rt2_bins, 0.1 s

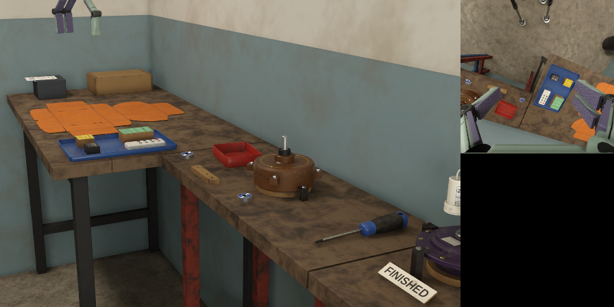R 571 53 1137, 0 0 -100, 0 100 0, 120. Base. Camera -257 -1230 1282, 69 66 -28, 69 -72 0

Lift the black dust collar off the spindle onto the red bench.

0 128 128 128 128 128 128 0 140 115 128
